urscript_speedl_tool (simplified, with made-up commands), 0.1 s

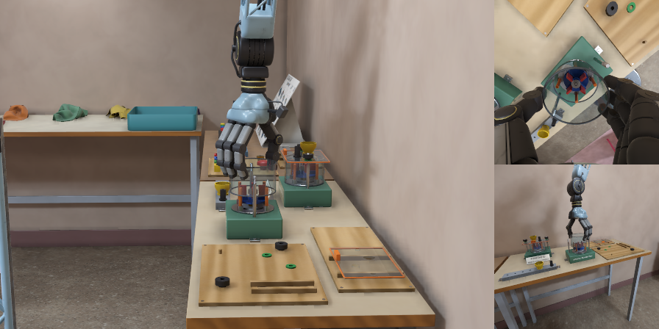R 14 335 1635, -1 100 -1, -73 -1 -68, 106, tips 0 -66 176, 30 56 178, 0 63 178, -30 55 178. Camera 484, 0 20 98, 100 0 0

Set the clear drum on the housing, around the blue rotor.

speedl(in_tool([0.001, -0.002, 0.065, 0.00, 0.00, 0.00]), a=5)
rq_move(103)
set_thumb([0.000, 0.000, 0.000])
set_index([0.000, 0.000, 0.000])
set_middle([0.000, 0.000, 0.000])
set_ring([0.000, 0.000, 0.000])
